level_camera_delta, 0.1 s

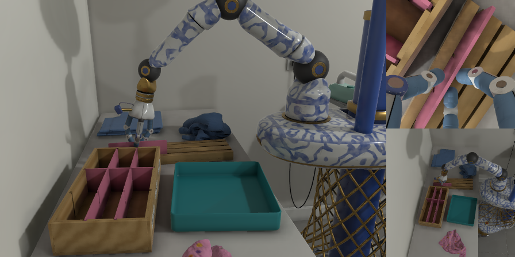R -199 421 1104, -22 97 -4, -15 0 99, 17, tips 0 -17 146, 14 8 147, -14 8 146. Base. Camera 504, 0 32 95, 100 1 0

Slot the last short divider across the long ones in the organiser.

R500501499500500500491t500504500i495497500m504497500 B500500500
